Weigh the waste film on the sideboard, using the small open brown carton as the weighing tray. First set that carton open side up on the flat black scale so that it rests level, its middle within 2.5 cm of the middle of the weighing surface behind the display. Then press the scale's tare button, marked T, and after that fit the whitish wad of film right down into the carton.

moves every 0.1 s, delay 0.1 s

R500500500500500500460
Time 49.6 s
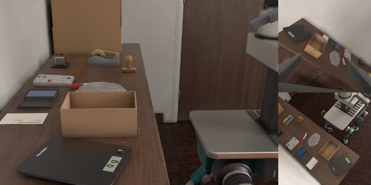C520 R564522464413550504480457588128e620420518

R488499498501498498460
R471498495502495494460
R453498492503492491460
R442498490504490491460
R438499488504490492467
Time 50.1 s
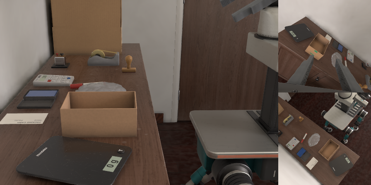C520 R551521461418557500469456584042e619420524

R436501487504489493500
R435504488503489493500
R435508489502488494500
R436511490501486494500
R437515492500485494500
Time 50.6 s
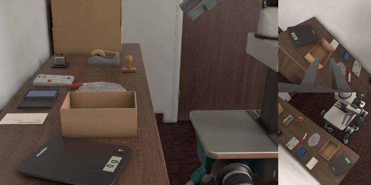C520 R524524456425566490451456576028e614420519

R437518495499484494500
R438522498499483494500
R440525501498482493500
R443527503497481492500
R445529506496481491500
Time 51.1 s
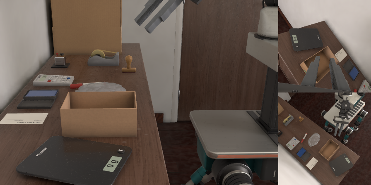C520 R497533454437572471430464561028e600424506

R446530507496480491500e442526473
R448532509495479491500e436533477
R451533511495479491500
R454535513495479490500
R457535514494480490500
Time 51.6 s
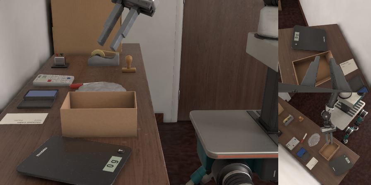C520 R475547458460577451410478539028e573439497

R459537515494480491500
R460537516493480491500
R462537515493480492500
R464536515493481492500
R468533514494483494500
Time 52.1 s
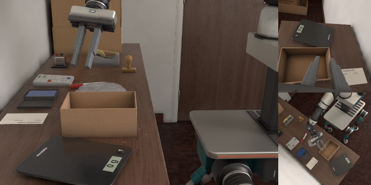C520 R457563464489576436401494511028e543468503

R473528512494486495500
R477524509495489497500
R485515505496493498500
hold
hold
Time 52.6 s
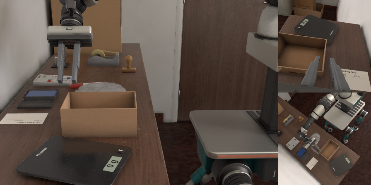C520 R449573468504572431400501495028e531497515

R499499500
hold
R499501499500500501491
R500508492
R502518483500500500500
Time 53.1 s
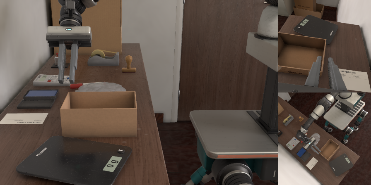C520 R448573467503572431400500495019e531497514

R503527474
R502531470
R501529471
R501525475
R500521480
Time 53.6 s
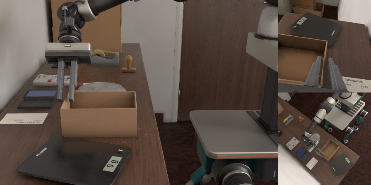C520 R450585456504572431400500495019e531507510

R501518483
R500512488
hold
hold
hold
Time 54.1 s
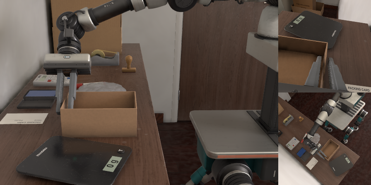C520 R450590451503572431400500495019e531512509

hold
R500500501500500500497
hold
R500500500500500500497
R500500500
R500500500500500500497
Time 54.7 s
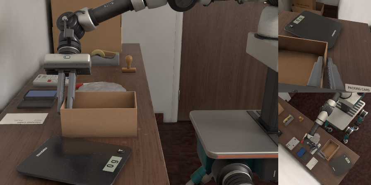C520 R450590451503572431400500495013e531512509

hold
R500500500500500500497
hold
R500500500500500500497
hold
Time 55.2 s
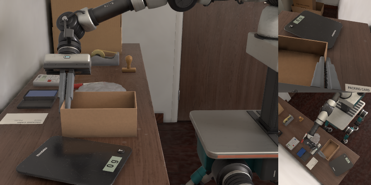C520 R450590451503572431400500495002e531512509

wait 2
R500488498500504500500
R501476496500509500507
R502470492500515500500
R504476491501519500500
R504485491501521499500
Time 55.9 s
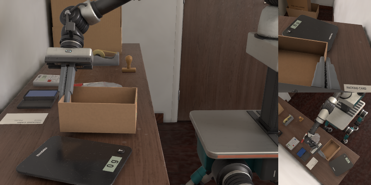C520 R450583450495572431400500507002e534492502

R504490492501522499500
R504493492500523499500
R504495492500523500500
R505497492500523500500
R504499493500523500500
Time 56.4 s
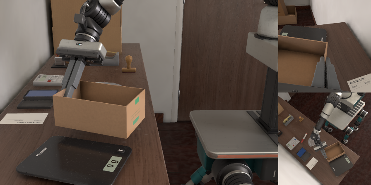C520 R451578446472572436409500541002e543474495

R504499493500523499500
R504500492500522499500
R504500493501522500500
R505501493501522500500
R506501493500523500500
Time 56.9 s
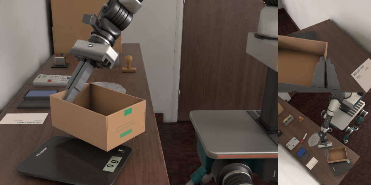C520 R453578443452572450427500569002e551466488

R506501494500523500500
R506502495500523500500
R506502494500523499500
R506502494500523499500
R506501494500523500500
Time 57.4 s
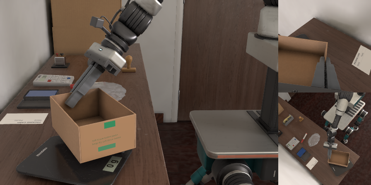C520 R456579440438572469455500589002e561465475

R506501494500523500500
R506500494500523501500
R506500494500523500500
R507500494500523500500
R508500494500523500500
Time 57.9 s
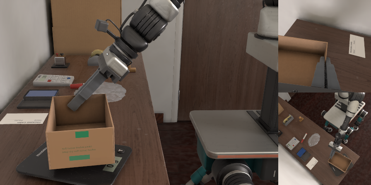C520 R458579438431572492488500599002e572471461

R508501494500522500500
R508501494500522500500
R508501494500521500500
R506501496500515500500
hold
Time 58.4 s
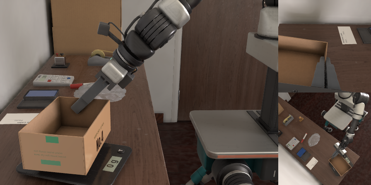C520 R462580435433573515522500598002e576479455

hold
hold
hold
R500505500
R500511500
R500515500
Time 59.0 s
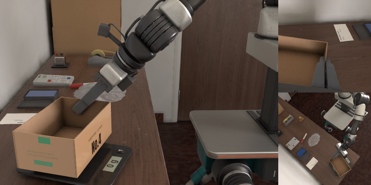C520 R462581435433573517525500597002e575481454

R500514500
R500509500
hold
hold
hold
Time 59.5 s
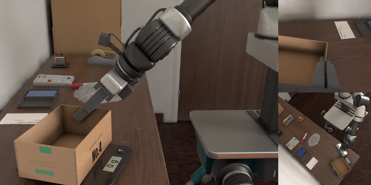C520 R462585435433572517525500597002e575483453

R500501500500500500525
hold
hold
hold
hold
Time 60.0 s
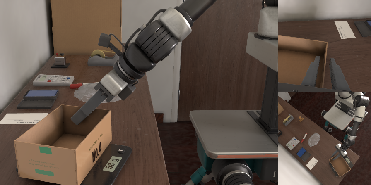C520 R462585435433572517525500597027e575484453

hold
R505483499
R512467496
R523459489500496500500
R533466482500491500500e532464499
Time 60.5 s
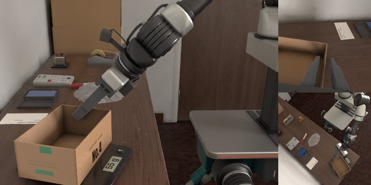C520 R465579434433572517525500597027e579476454

R542479474501486500500e538469497
R547491469501482499500e540476495
R548504468500480499500e538484494
R545513469500480499500
R536525475500482499500
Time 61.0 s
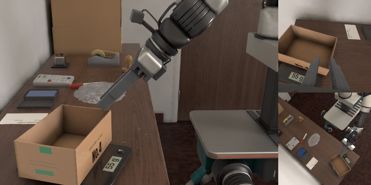C520 R483573423431573501501500600027e595466452

R525533482500485499500
R514538491500489499500
R507535495500492500500
R502524499
R501512499500498500500
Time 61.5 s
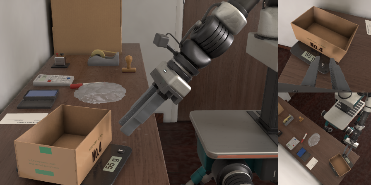C520 R492586417433573488482500598027e600475446

hold
R499500500
hold
R499501500500500500472
R495506499
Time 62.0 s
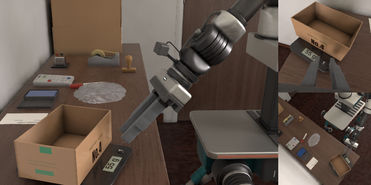C520 R492588417433573488482500598027e600475446

R490513498
R489518498
R492519498
R496516499
R498514499
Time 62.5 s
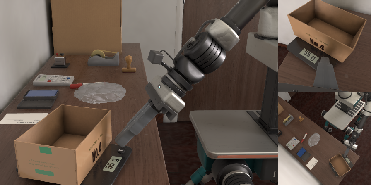C520 R488594416433573488482500598000e596482445

hold
R501503500
R502493500
R505481501
R511471502
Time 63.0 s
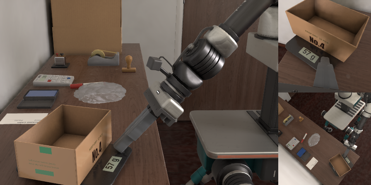C520 R488595416433573488482500598000e597481445

R516469503
R513479502
R508490501
hold
hold
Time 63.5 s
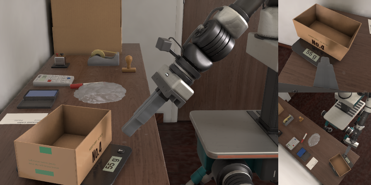C520 R493586417433573487481500598000e601473447

hold
R497498521500500499540
R494497542500500498540
R491495561500501497540
R491496565501501496540
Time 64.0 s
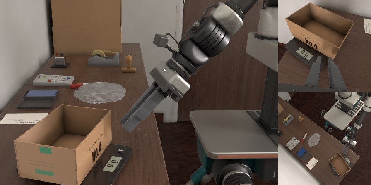C520 R491585428434574488482500598040e599470449

R491496567501501496540
R491496568501501496540
R491496567501500496540e471479524
R491496567501501496529e469480527
R491496567500501496500e468481529
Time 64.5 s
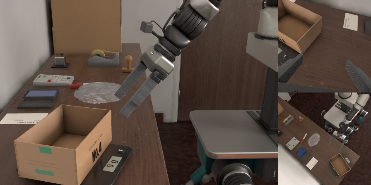C520 R487583457438578489483500598128e589461458

R491496567500501496500e469484530
R491495567501501496500
R491495568501501496500
R491495568501501496500
R491496568501501496500
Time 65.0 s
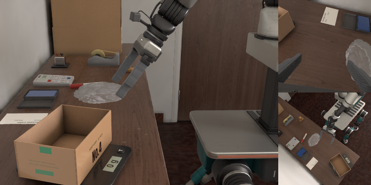C520 R482581486443582491484500599128e575455471

R491496566501500496500
R492496563501500496500
R492496557500501497500
R494497548500501498500e482499525
R496498531e489501514
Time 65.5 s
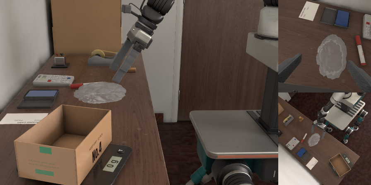C520 R479579513447584491485500599128e563452487

R498499515e495501506
Re499500501
hold
hold
R493512498500499499500
R486524497500498499500
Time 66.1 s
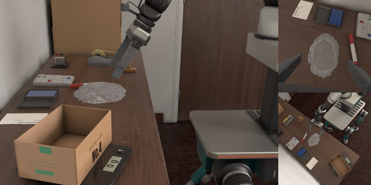C520 R478579516447585492485500599128e561453488

R481533497
R481532497500498500500
R484526497
R486522498
R489518498
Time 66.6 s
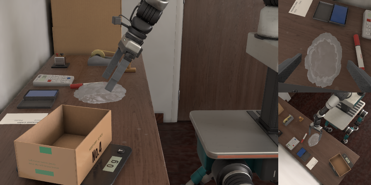C520 R471591515448585490482500598128e552465487

R491516499
R494510499
hold
hold
hold
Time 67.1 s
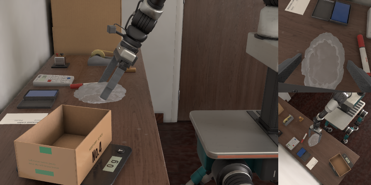C520 R468596514448585490482500598128e550469486

R500500500500500500497
hold
R500500500500500500497
hold
R500500500500500500497
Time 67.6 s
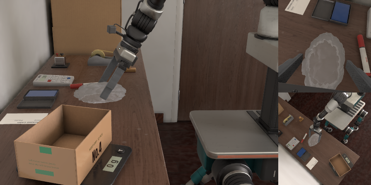C520 R468596514448585490482500598122e550469486

hold
R500500500500500500497
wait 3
R500488491497506498500
R499475482495512495500e513471509
R498465473492517493500e518463512
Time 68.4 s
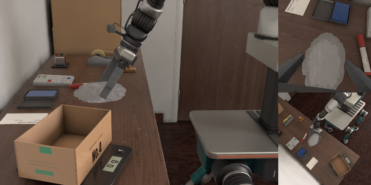C520 R468593512450586491488503599118e552465488

R498464470491519492500e520469505
R498467468491520492500
R498470466491520492500
R499474466491520491500
R499477466491521491500
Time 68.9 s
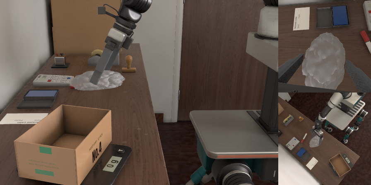C520 R467579498458590492518516597118e561457483

R499479465491521491500
R499480464490521491500
R499482464490521491500
R498483463490521492500
R498485462491521492500
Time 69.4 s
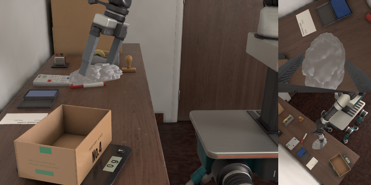C520 R467570482468594491549525584118e565462473

R498486462491520492500
R499487462490520491500
R498487462490520491500
R498488462490520491500
R498489461490520492500
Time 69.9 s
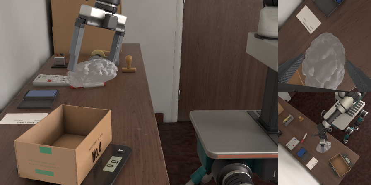C520 R466564466478596486575526561118e565467469

R498490461490520492500
R498490460490520492500
R497490460490520491500
R497491460490521491500
R497492460490521492500
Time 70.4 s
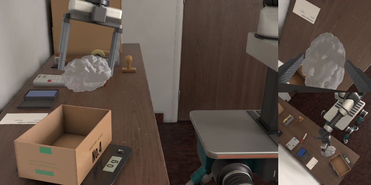C520 R465560448485596478593522531118e562472469

R498493460490520492500
R498493460490520492500
R497493460490520491500
R497493459490520491500
R497493458490520492500
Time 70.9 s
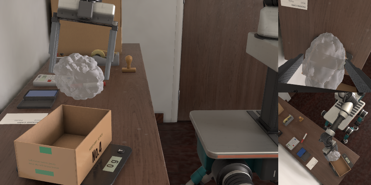C520 R465557431489594469599511499118e558478469

R496494459490520492500
R496494462491519492500
R498497474494513494500
R499498486
R500499496498502500500
